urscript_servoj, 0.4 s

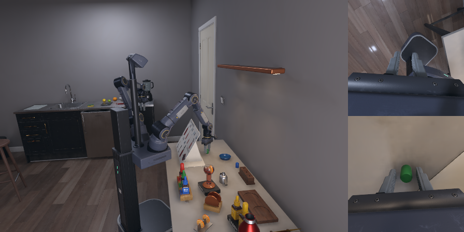R joints -7 53 -20 93 -7 33 78, 502 -238 24, 0 0 -100, -98 -22 0, 42. L joints 33 -17 1 111 -17 75 0, 241 411 328, 1 0 -100, 50 -87 1, 25. Torso joints 577. Base. Camera -708 -1471 808, 56 79 -26, 81 -59 -4
servoj([-0.1232, 0.9313, -0.3571, 1.6283, -0.1179, 0.5837, 1.3533]) # right
rq_move(157) # right
servoj([0.5813, -0.3036, 0.0108, 1.9425, -0.2934, 1.3141, -0.0036]) # left
rq_move(197) # left
set_torso([0.577])
set_base([0.000, 0.000, 0.0000])

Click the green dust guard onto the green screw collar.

servoj([-0.1249, 0.9320, -0.3577, 1.6282, -0.1177, 0.5852, 1.3544]) # right
rq_move(255) # right
set_base([0.000, 0.000, 0.0001])
